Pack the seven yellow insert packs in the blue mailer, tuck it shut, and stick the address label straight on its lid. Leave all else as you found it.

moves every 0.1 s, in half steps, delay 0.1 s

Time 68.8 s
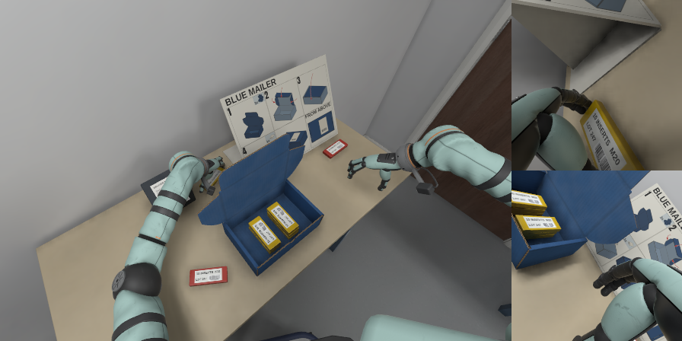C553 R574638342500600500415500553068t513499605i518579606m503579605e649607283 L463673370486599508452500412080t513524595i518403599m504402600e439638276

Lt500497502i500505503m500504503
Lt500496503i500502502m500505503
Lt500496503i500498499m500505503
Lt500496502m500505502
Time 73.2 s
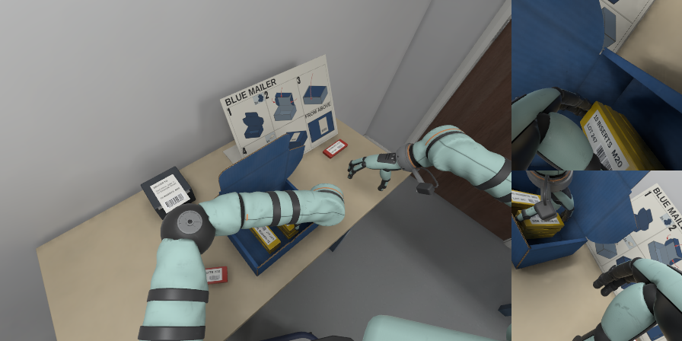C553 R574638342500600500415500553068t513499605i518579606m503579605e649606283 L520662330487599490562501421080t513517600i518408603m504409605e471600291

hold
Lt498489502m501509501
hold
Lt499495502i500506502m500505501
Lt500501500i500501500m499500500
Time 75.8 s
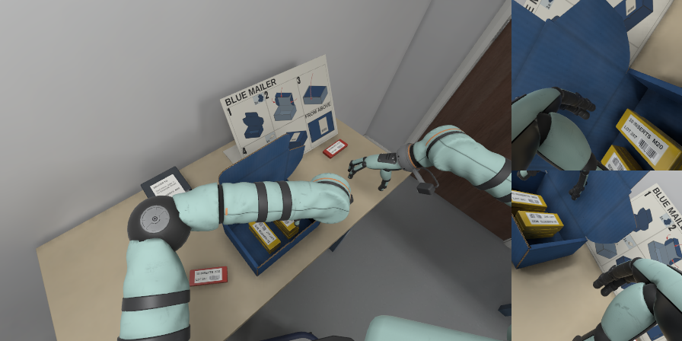C553 R575638342500600500415500553068t513499605i518579606m503579605e649606283 L519642324489599494544499410080t512513602i518410603m503411605e463589288

L465488463501560490500t500491502i500509501m500512500e404568483
L465490465499562490500t500490501i500510500m500513500e410574475
L467488464499560492500i500512500m500513500e413570467
L471488466501554492500t500493500i500513500m500512500
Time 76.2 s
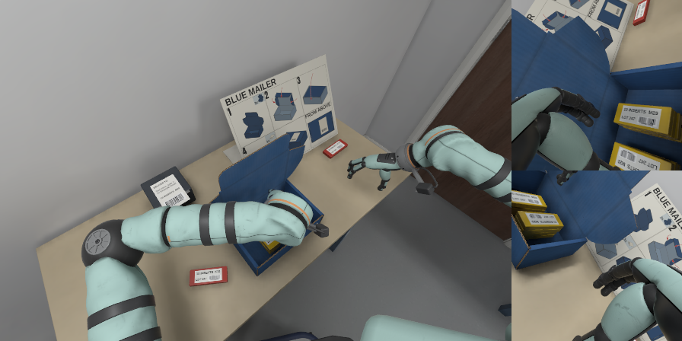C553 R574638342500600500415500553068t513499605i518579606m503579605e649607283 L511639317495600498499498400065t512502605i518423605m503425605e442601284

L476490470501546492500t500490500i500513500m500511500
L480492479500534494500t500488500i500505500m500505500
L487494487500520496500t500488500i500505500m500504500
L493496492500510498500t500494500i500501500m500500501
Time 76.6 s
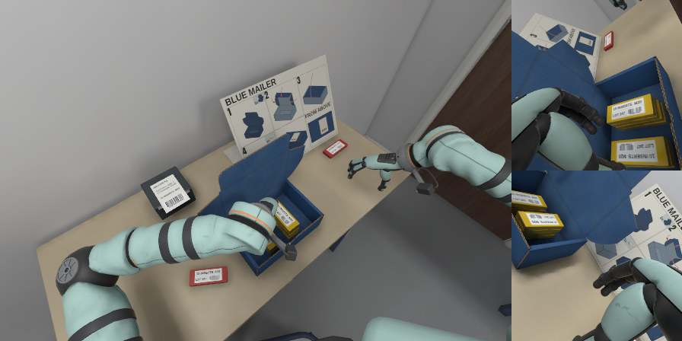C553 R574638342500600500415500553068t513499605i518579606m503579605e649607283 L507637311500600500468500405042t512491605i518435605m503436605e429612276

Li500505500m500503500
Lt500499500i500502500m500501500
Li500501500
Lt501492499i500503499m500502499 B500500501
Lt500499500i500500501m500501500 B496494508
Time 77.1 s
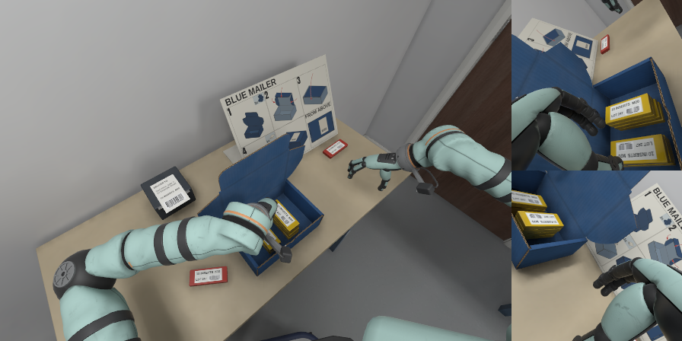C553 R574638342500600500415500553068t513499605i518579606m503579605e649607283 L507637311500600500466500406035t512487605i518439605m504438605e427613275

Lt500494500i500504500m500502500 B490484521
Lt500500501i500498500m500499500 B483473536
Lm500499500 B477463549
Lt500501500 B473455559
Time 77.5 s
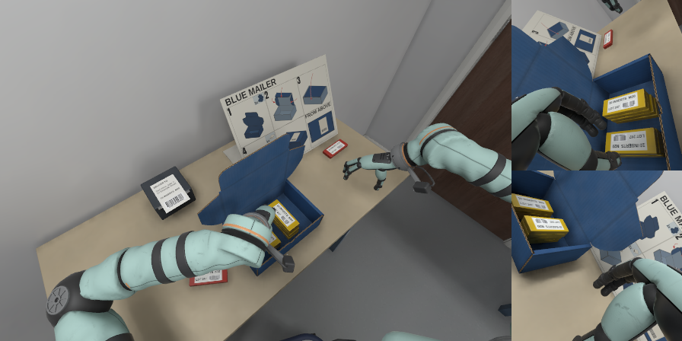C553 R571638341500600500411501546068t513499605i518579606m503579605e651606287 L506638305501600500473500404029t513482605i518440605m504439605e430613265

B471450566
B470448569
B470448569
B472451564
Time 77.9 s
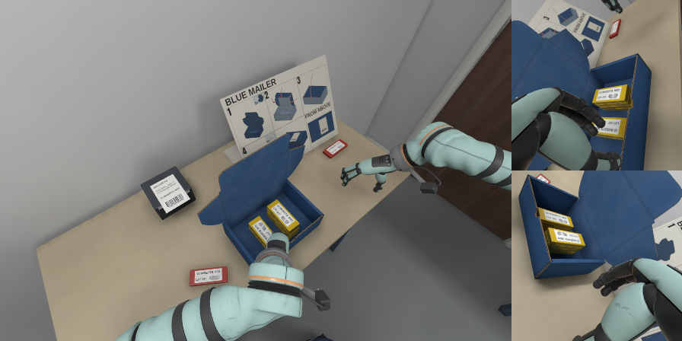C553 R569638338500600500404500527068t513499605i518579606m503579605e656606301 L513637289500600500494500400031t513483605i518438605m504439605e445613236

B475457556
B479466546
B485476533
B492487517
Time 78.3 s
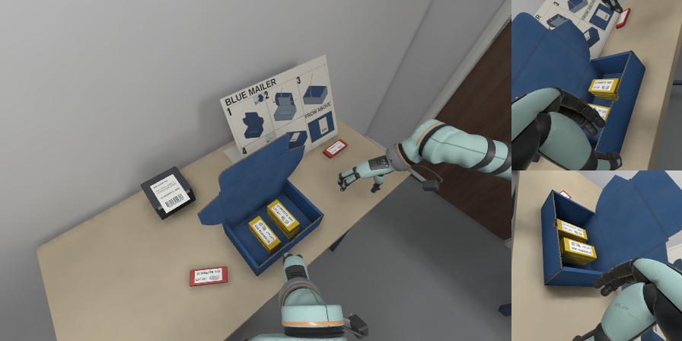C553 R568638336500600500401500511068t513499605i518579606m503579605e659607314 L520637279499600500510500400031t513483605i518438605m504439605e462613213

hold
hold
hold
hold
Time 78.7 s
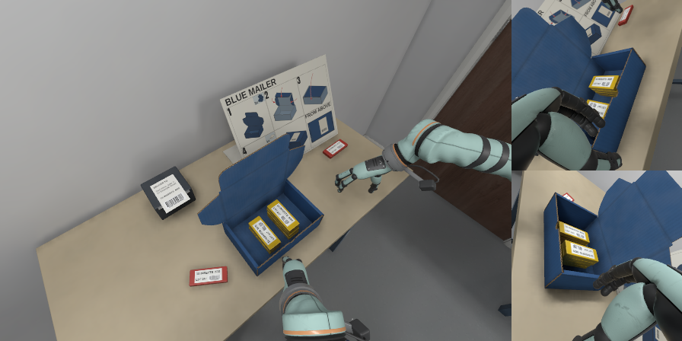C553 R566638336500600500400500509068t513499605i518579606m503579605e659607317 L519638278500600500512500401031t513483605i518438605m504439605e465613209

hold
hold
L500498498
hold
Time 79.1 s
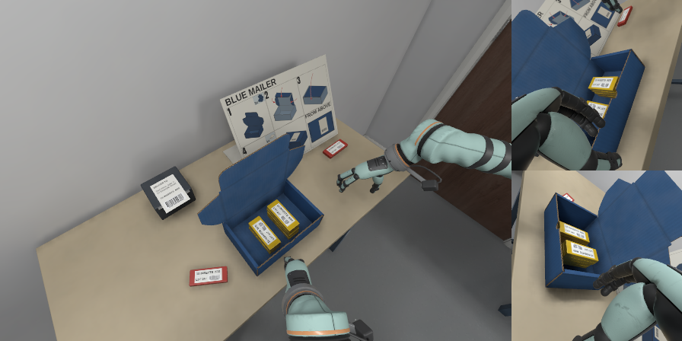C553 R567638336500600500400500510068t513499605i518579606m503579605e659606317 L520637278500600500511500401031t513483605i518438605m504439605e465613210

hold
hold
R482474497496510504500t500505500i500495500m500494500 L476492502505492492500
R460450497491522509500t500510500i500490500m500489500 L447488510509484481500
